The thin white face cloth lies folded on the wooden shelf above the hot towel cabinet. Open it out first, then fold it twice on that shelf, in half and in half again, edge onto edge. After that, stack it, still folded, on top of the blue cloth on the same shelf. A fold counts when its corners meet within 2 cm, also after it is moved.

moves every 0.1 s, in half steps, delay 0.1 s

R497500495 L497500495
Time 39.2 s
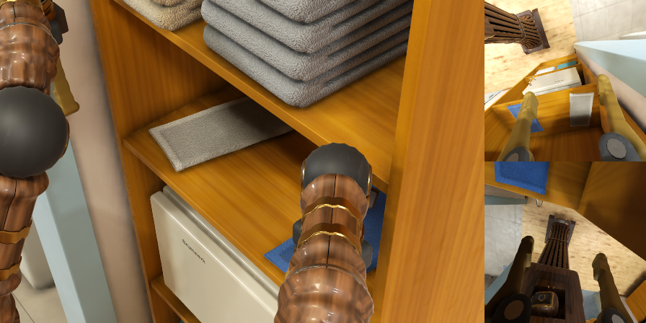C542 R520684382500600500563499422100e501617305 L424659460501600500437501578100e434615384

R506496480 L503508501497482492500
R521498451 L513524508494454480500
R537498424 L521540515489426469500
R545498407 L526548519487412461500e515530560
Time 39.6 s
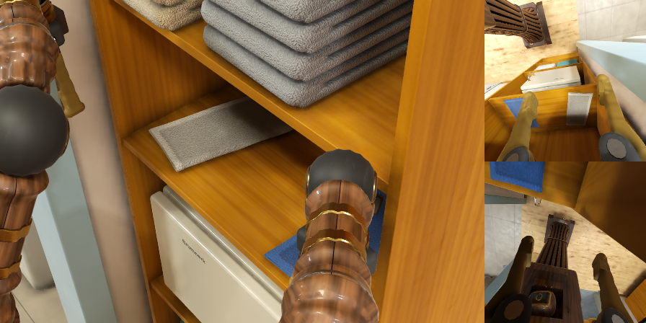C542 R523684377500600500563500423100e502615300 L426661462509600498424508565100e433615386

R546498401 L529550522486406459500
R546498401 L530550524486404459500
R546498401 L530552524486404459500
R549498402 L528550525486404459500e528526532
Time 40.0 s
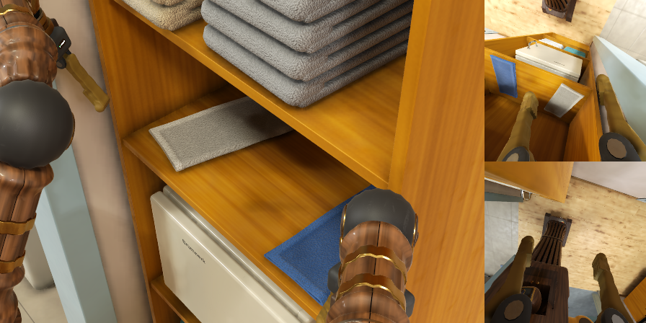C542 R530684362500600500563500423100e506612287 L431670466531595500407530518100e434617391

R547498400 L528550525487404458500e533528526
R547498400 L526548526487404458500e539528520
R546498401 L527548528487404458500e543530515
R546498401 L528548529486404459500e547530510
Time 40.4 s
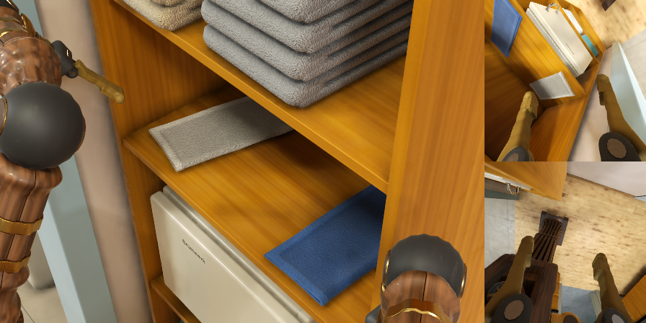C542 R538684349500600500563500423100e508611277 L436677470547588512416548474100e436619391

R536498420 L534548535483404459500e552536514
R523498447 L544546543478406459494e557542518
L559544555469410460500e557550530
L572542568461416461489e553558545
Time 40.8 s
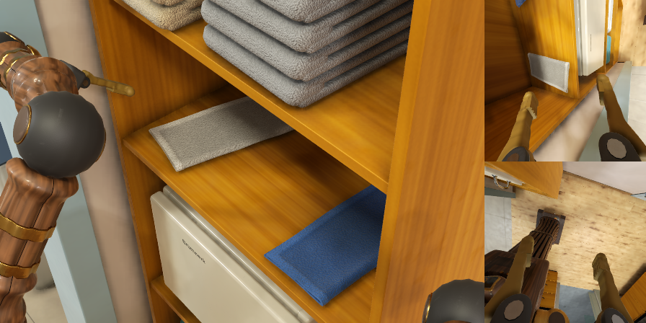C542 R544684337500600500563500423100e510612265 L443685477554577532459558430094e443623392

L586540578452420459500e547566558
L596536583448422460496e542572566
L603534586447424458500e537578572
L607534588447424458495e533582574
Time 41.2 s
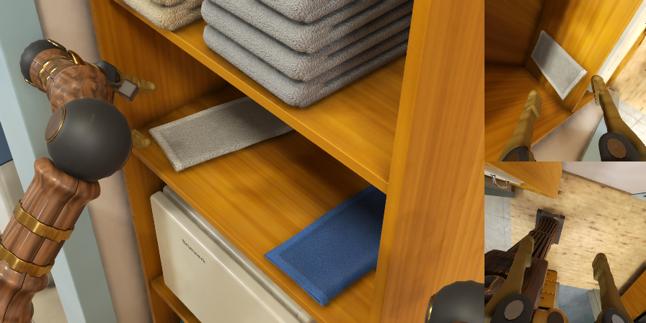C542 R544684337500600500563500422100e510612265 L458692490556575536505540408085e448630399

L608534590447424458500e528588577
L608534590447424458500e522592579
L588528569456438464500e516584568
L553516542473460477500
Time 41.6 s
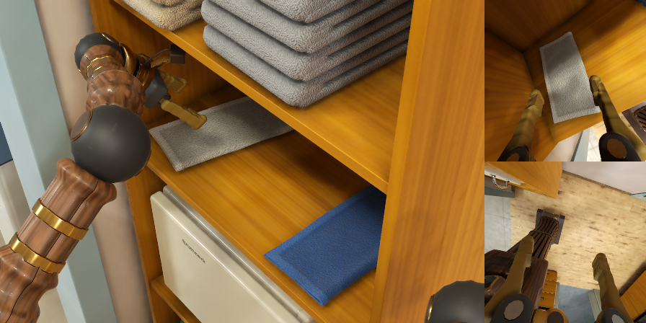C542 R544684337500600500563500422100e510612265 L473697503557573537543511411080e451637405

L523506516
hold
hold
hold
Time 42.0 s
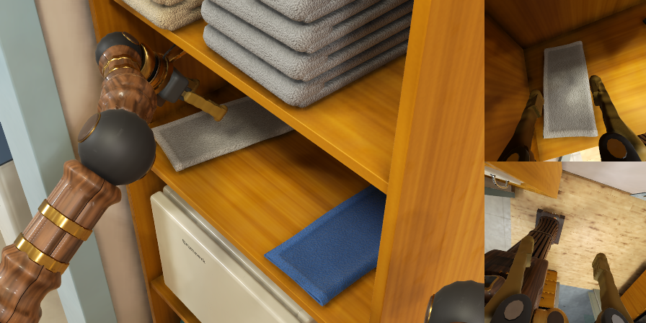C542 R544684337500600500563500422100e510612265 L478698506558572538555500416080e452642409

hold
hold
hold
R494496494 L491496494
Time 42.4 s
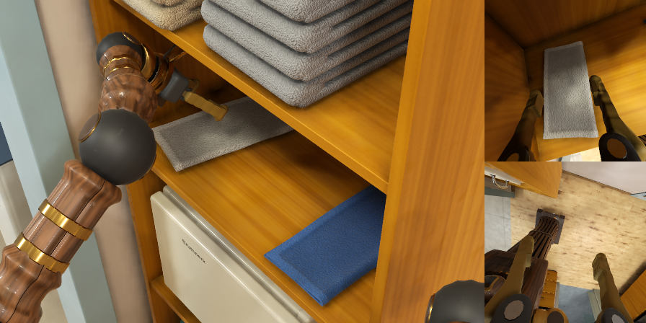C542 R544684337500600500563500422100e510612265 L478698507558572538555500416080e452642409

hold
hold
hold
hold
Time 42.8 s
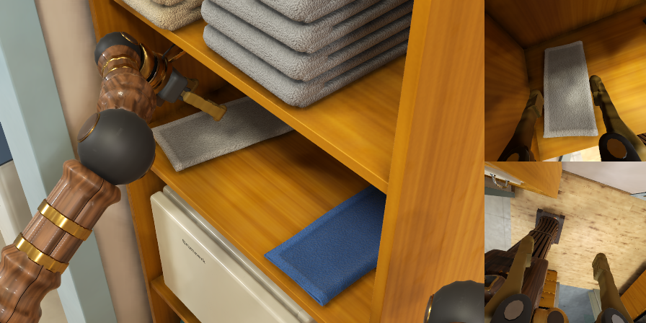C542 R543684337500600500563500422100e510612265 L478698506558572538555500416080e452641409

L513524513496500505500
L530550528492500510500
L541572538490500514500
L541576538491500515500
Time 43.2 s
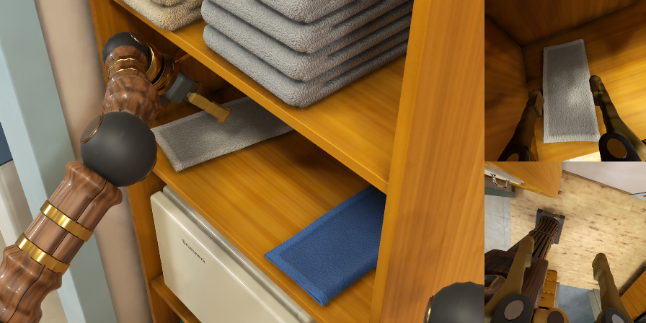C542 R543684336500600500563500422100e510612265 L481704510555576535555500416080e452647413

L529570526
L516558511
L504538502
L498518497
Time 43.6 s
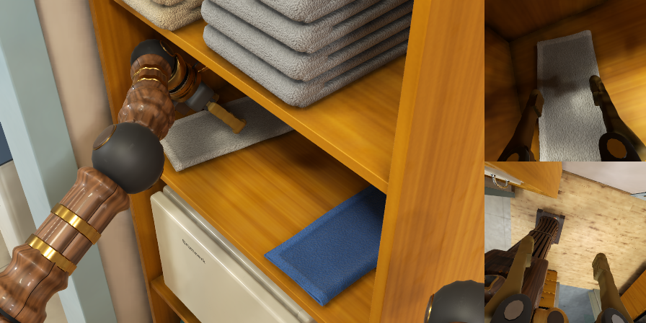C542 R543684336500600500563500422100e510612265 L486714514551579533555500416080e453655418

hold
hold
hold
L496498493
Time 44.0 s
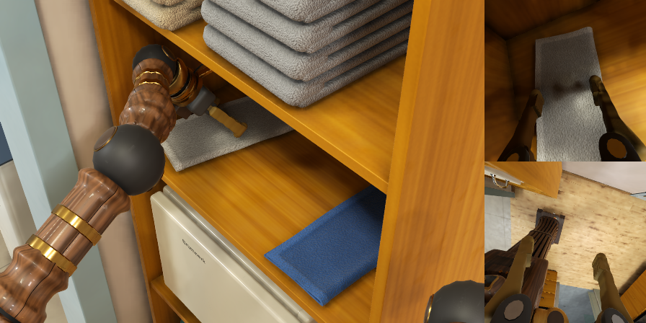C542 R543684337500600500563500422100e510612265 L486715514551579533555500416080e453655418

hold
hold
L497498495
L497498495
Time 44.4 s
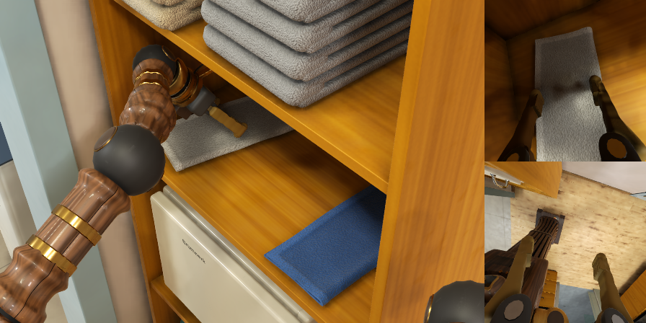C542 R543684337500600500563500422100e510612265 L486715514551579534555500416080e453655418

hold
hold
L497500495e501546523
L496504493
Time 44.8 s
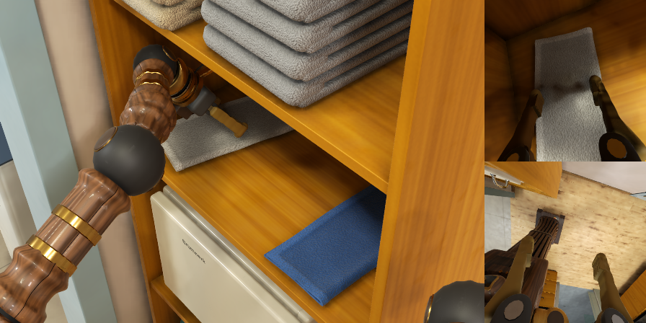C542 R543684337500600500563500422100e510612265 L486715514551579534555500416080e453656418

L496508493
L496512493
L494512494
L495512496
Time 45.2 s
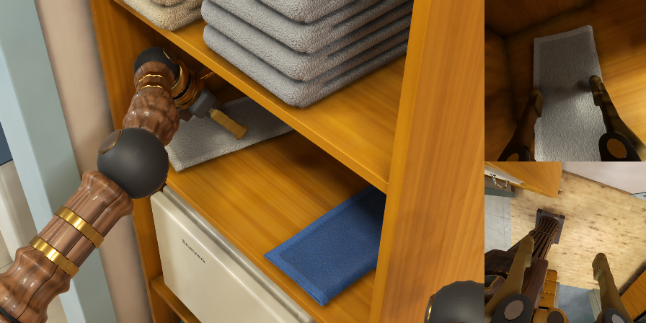C542 R543684337500600500563500422100e510612265 L486716514551579533555500416080e454657418

L495512496
L495512496
L494512494
L494514494
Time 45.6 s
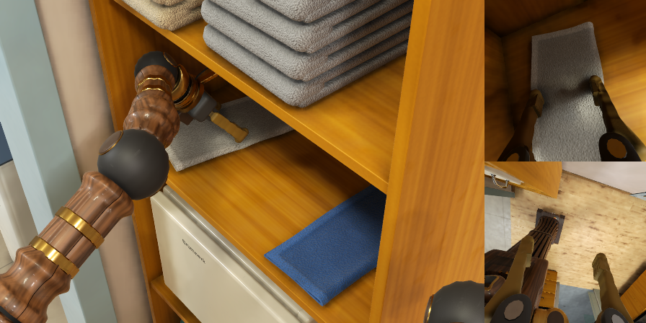C542 R543684336500600500563500422100e510612265 L486718514551579534555500416080e454658419

R496500498 L495498496
hold
hold
hold
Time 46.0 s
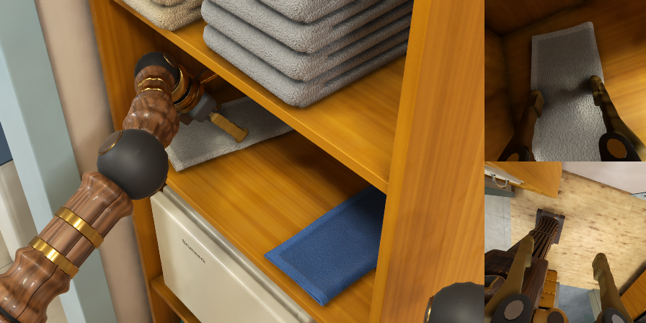C542 R543684336500600500563500422100e510612265 L486718514551579534555500416080e454657419

hold
hold
L495500496500502500500
L498502497500500500500
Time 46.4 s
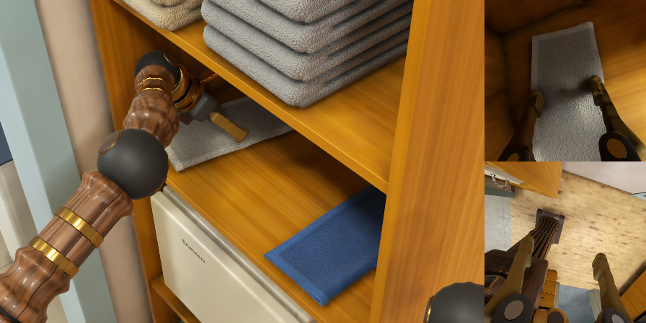C542 R543684336500600500563500422100e510612265 L486718514551579533555500416080e454657419

L505502485500488500500
L512502471500476500500
L518500455500464500500
L521500451500462500500
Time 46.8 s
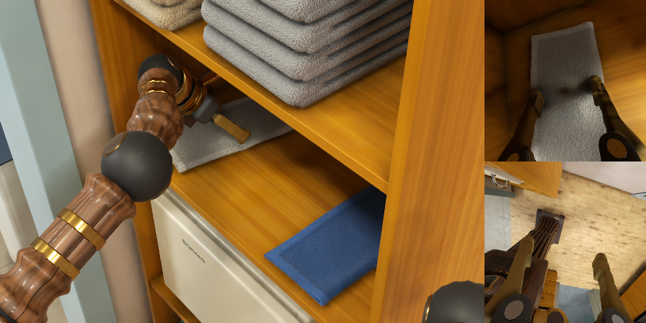C542 R543684337500600500563500422100e510612265 L488718512548579538562500422080e458656414

L514500460500470500500
hold
hold
hold
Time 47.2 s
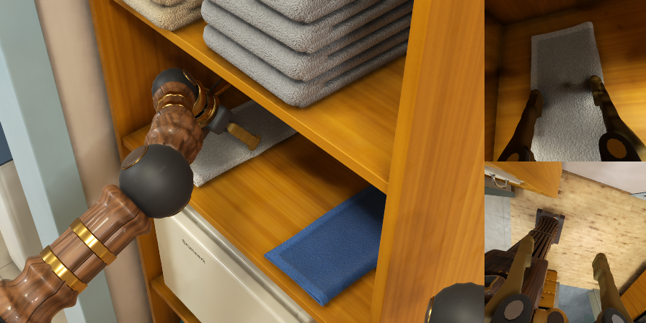C542 R543684336500600500563500422100e510612265 L490718507543579544571500430080e462654407

hold
hold
L497478495504510495500e494524523
L494456494508520490490
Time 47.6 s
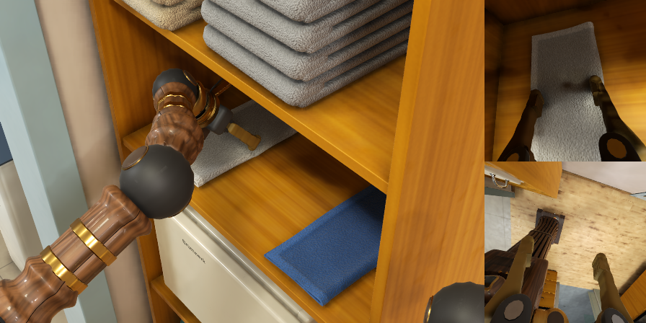C542 R543684336500600500563500422100e510612265 L490718507542579544572500430080e463654407

L475442490510522489490
L449440488506518491490
L421448482504510495482
L402456477502506496466e472480516
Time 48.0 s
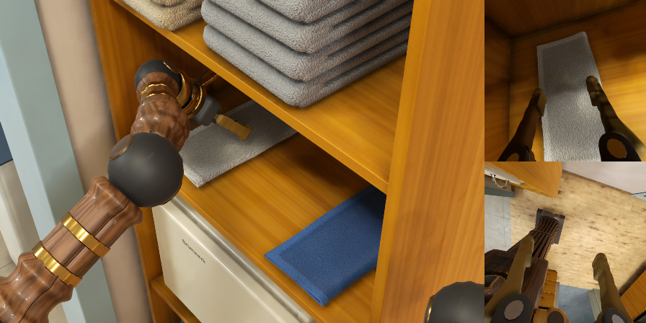C542 R543684336500600500563500422100e510612265 L485709506551575542564500423060e458647407

L392460477e474480515
L394464476e475484516
L421472482
L452484488
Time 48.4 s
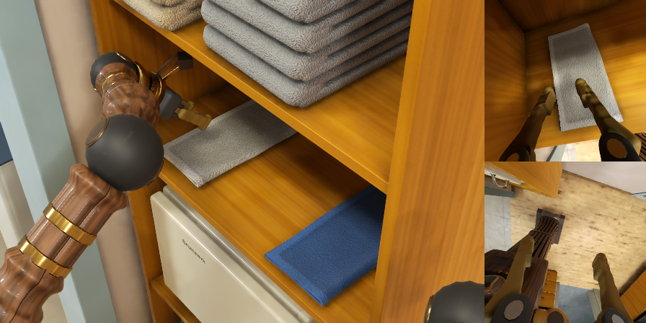C542 R543684336500600500563500422100e510612265 L469704503553574542563500422036e453640406

L478494492
hold
hold
hold
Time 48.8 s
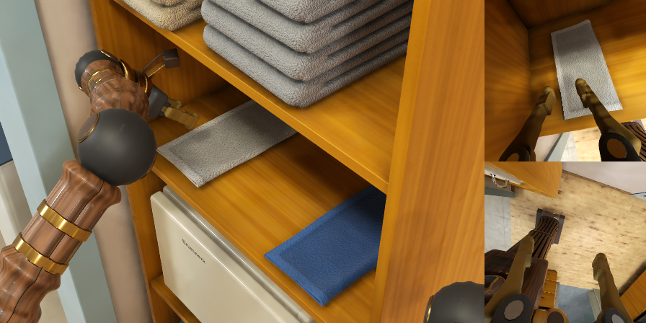C542 R543684337500600500563500422100e510612265 L467703503553574542563500422036e452639406

hold
hold
hold
L496498498
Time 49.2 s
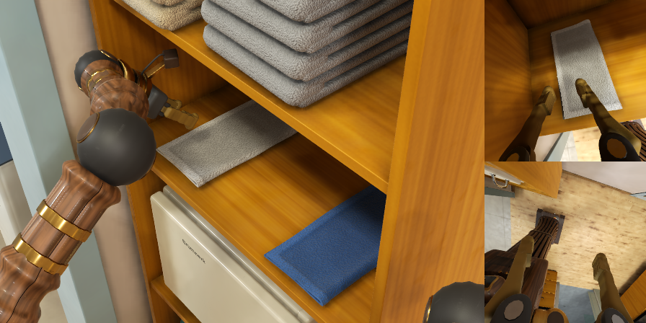C542 R543684336500600500563500422100e510612265 L467703502552574542563500422036e452639406

L493498497
hold
hold
hold
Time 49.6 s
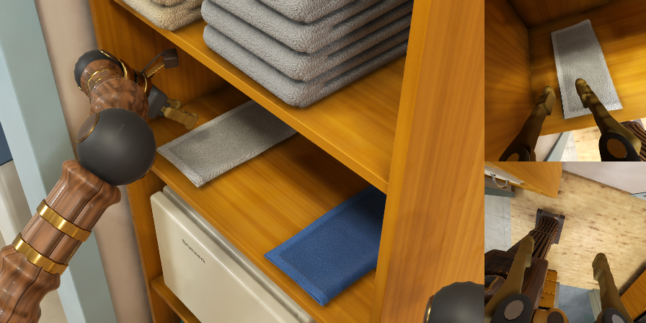C542 R543684336500600500563500422100e510612265 L467703503552574542563500422036e452639406

hold
L483526499498502504500
L469552501496502505500
L466566503496502505500
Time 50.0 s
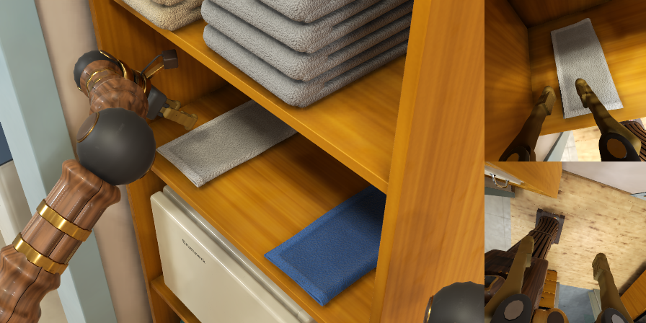C542 R543684336500600500563500422100e510612265 L465706503552575541562500422036e452640408

L474560505498502504500e504554543
L486548504e508552535
L496538500e512550530
L500524500
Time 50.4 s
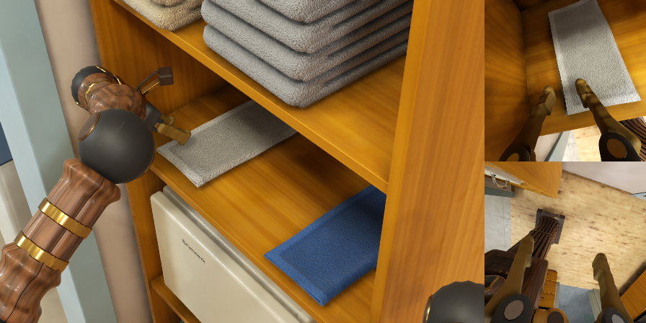C542 R543684337500600500563500422100e510612265 L463714504551576540562500421036e451643411

hold
hold
hold
hold
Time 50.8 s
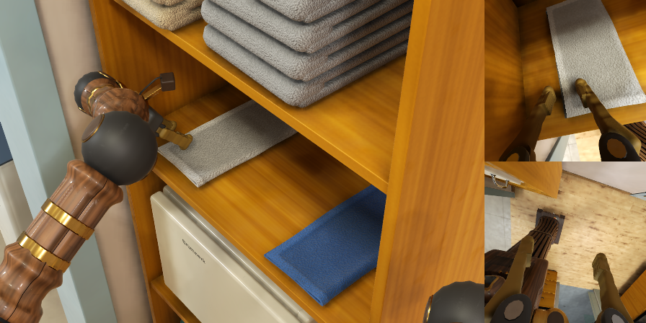C542 R543684337500600500563500422100e510612265 L463717504551576540562500421036e452645412

hold
L495502496
L495506496
L495510496
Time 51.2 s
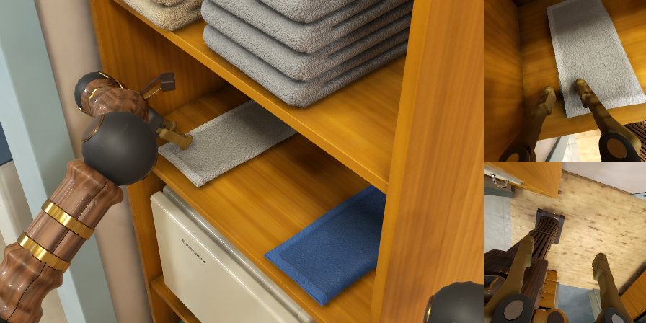C542 R543684336500600500563500422100e510612265 L463717504551576540562500421036e452645412

L496512498
L496512498
L496514498
R496500498 L497498495
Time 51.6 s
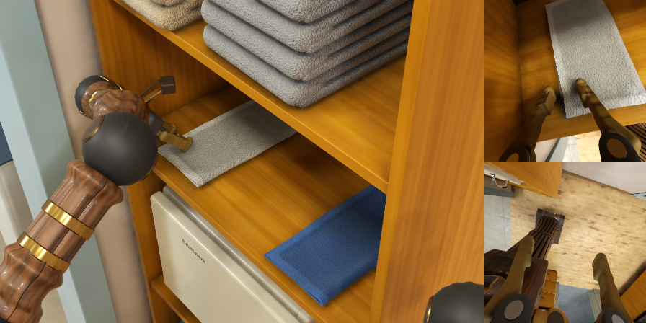C542 R543684336500600500563500422100e510612265 L463718504551576540562500421036e452645413

hold
hold
L496500498
hold
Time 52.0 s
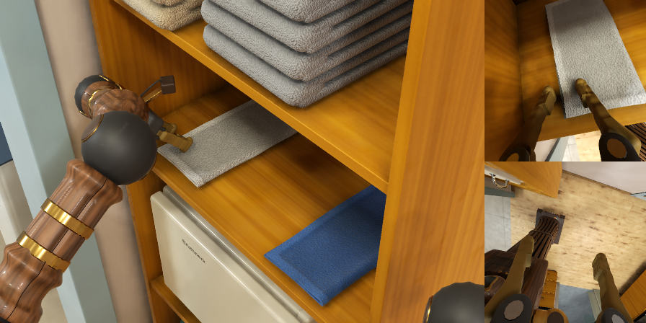C542 R543684337500600500563500422100e510612265 L463718504551576540562500421036e451645413

hold
L498500494
L500498493500500500487
L502498489
L506498487500500500464
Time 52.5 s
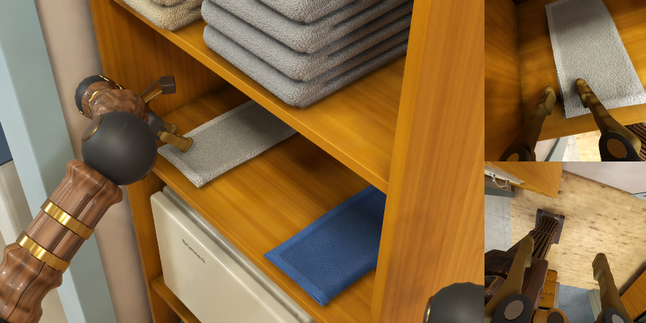C542 R543684336500600500563500422100e510612265 L464718504551576540562500421032e452645412

L505498485
L506498487
L504498488
L501496490
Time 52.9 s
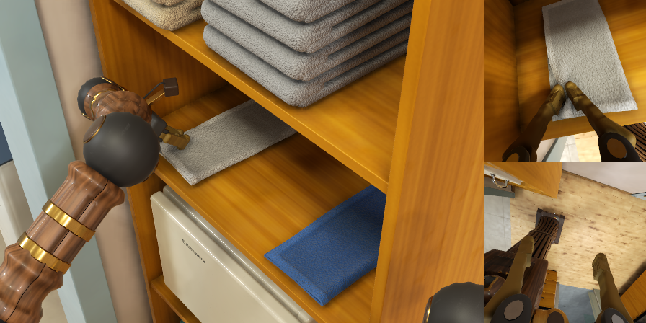C542 R543684336500600500563500422100e510612265 L465718502551576540562500421003e453644411

L501486490
L499472491
L502460492
L501458490e512512500
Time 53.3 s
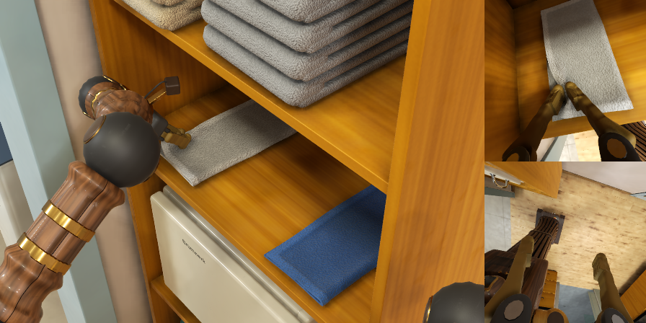C542 R543684337500600500563500422100e510612265 L466715501551576540562500421003e453642409

L502466492
hold
L498492497
hold
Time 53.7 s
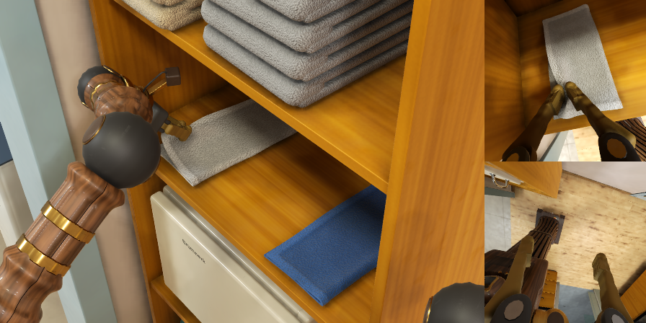C542 R543684336500600500563500422100e510612265 L466711500551576540562500421003e453641407

hold
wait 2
Le482504521
Le457482525
L493498497e433466529
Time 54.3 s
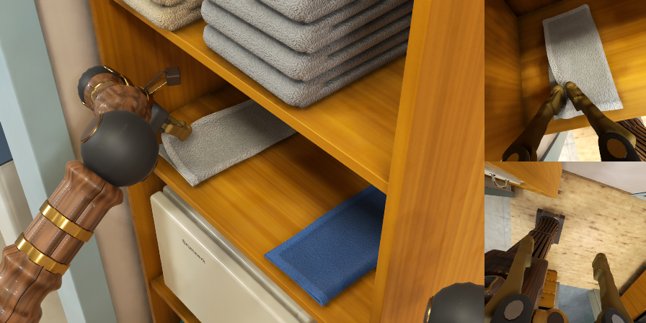C542 R543684336500600500563500422100e510612265 L466711500551576540562500421003e453641407

R495498496 Le424466533
Le418474536
Le420484538
L501490494e430492536
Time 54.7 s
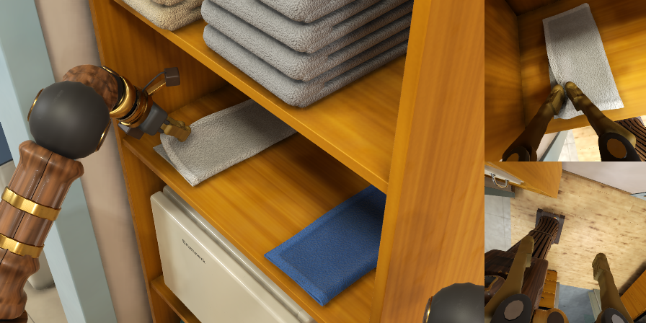C542 R543684336500600500563500422100e510612265 L466711500551576540562500421003e435629410

L510466482500500500500e467492512
L522440467498500501500
L537424447
L554424432
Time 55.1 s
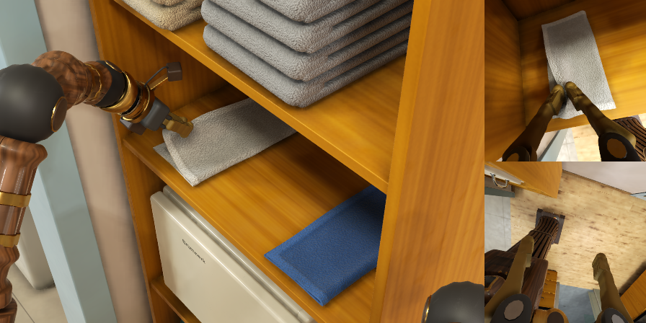C542 R543684337500600500563500422100e510612265 L468706498551577539562500421003e427625409

L561438420
L564458416
L567480412
L568502411
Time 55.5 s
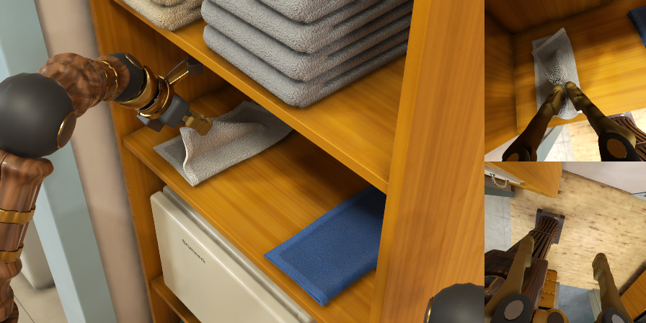C542 R543684336500600500563500422100e510612265 L479697485550577539562500421003e434618394

L566524414
L561544420
L553560430e557530499
L545568437
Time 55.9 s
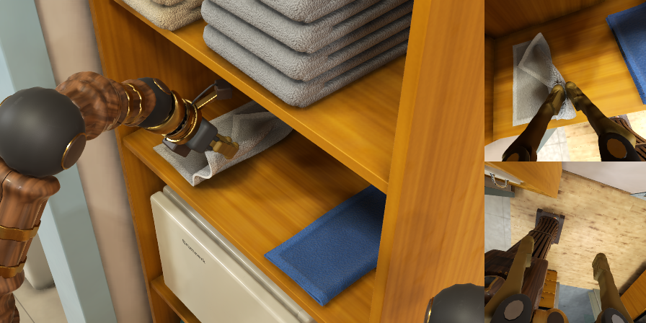C542 R543684336500600500563500422100e510612265 L490702472550577539562500421003e438617387

L535572447
L528570455
L518568465e538540544
L509564473e540542543
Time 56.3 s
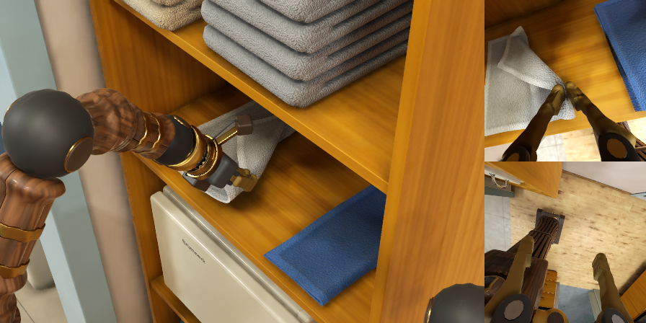C542 R543684336500600500563500422100e510612265 L496712466550577539562500421003e439619388

L502546482500500500500e540540536
hold
hold
hold
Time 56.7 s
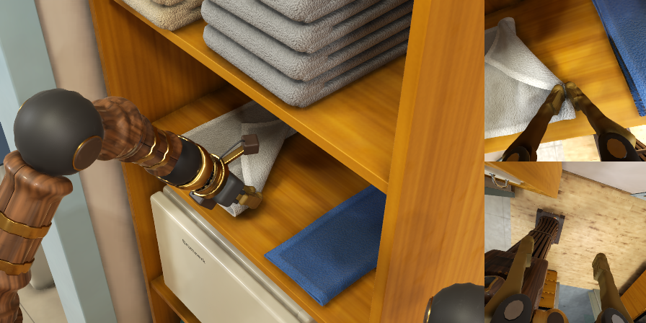C542 R543684336500600500563500422100e510612265 L497718464550577539562500421003e441621391

hold
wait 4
L497504495
hold
L497504495
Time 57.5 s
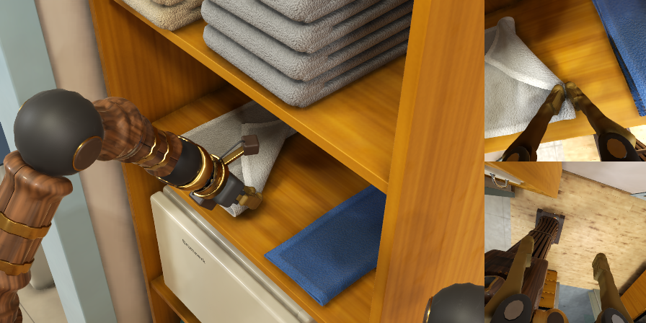C542 R543684336500600500563500422100e510612265 L498719464550577539562500421003e441621391

hold
hold
L500502486500500500537
L508500476
L513498468
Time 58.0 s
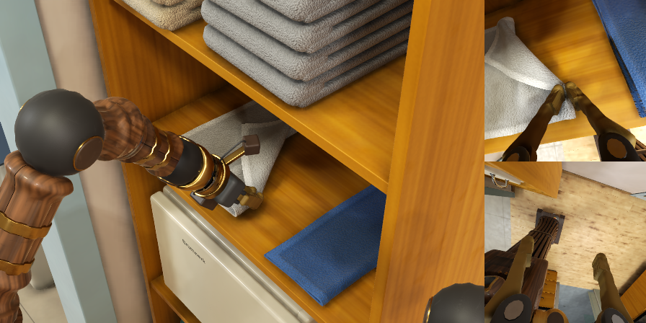C542 R543684336500600500563500422100e510612265 L498718463550578539562500421010e442621391

L515496464
L519488459
L522476460
L512452478501498497500
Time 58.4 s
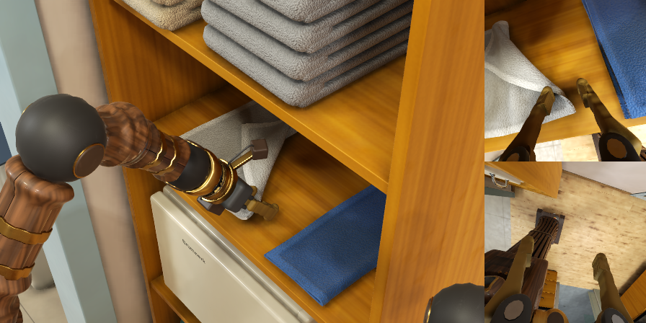C542 R543684336500600500563500422100e510612265 L502717459549578539562500421040e443620386

L492434503501496497500
L463436546502488496500
L438450578503478498497
L421468603503472498500
